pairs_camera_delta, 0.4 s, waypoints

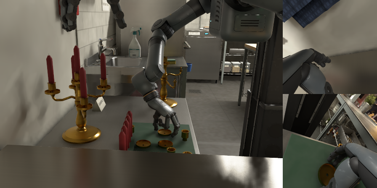R 96 147 1051, -2 96 29, 82 18 -54, 65, tips 17 6 123, 27 87 124, 6 88 125, -13 40 66. L -94 -148 536, -1 95 30, 86 -15 49, 96, tips 17 13 122, 29 -106 123, 6 -107 125, -18 -107 121. Base. Camera 1280, 1 -95 -30

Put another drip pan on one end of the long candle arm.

R: position x=+0 y=+0 z=+0 rotation rx=+0.4 ry=+0.1 rz=-0.1 grip=-8 thumb thumb_x=+0 thumb_y=+6 thumb_z=+0 index index_x=+0 index_y=-5 index_z=+0 middle middle_x=+0 middle_y=-4 middle_z=+0 ring ring_x=+0 ring_y=+0 ring_z=+0 | L: position x=+0 y=+0 z=+0 rotation rx=-0.1 ry=+0.3 rz=+0.1
